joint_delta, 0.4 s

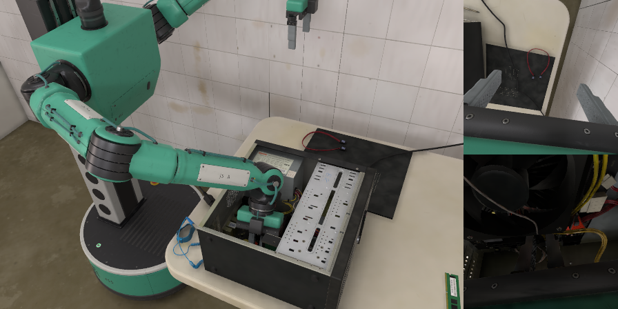R joints 99 24 -126 77 83 -80 136, 701 -281 31, 8 -49 -87, 99 15 1, 14. L joints 127 39 -108 86 117 -98 44, 611 246 386, 0 0 -100, 0 100 0, 110. Torso joints 526. Camera 975 -825 915, -38 65 -66, 89 46 -7

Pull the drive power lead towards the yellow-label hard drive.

R482506519495482492499500 L499500500500500500500500
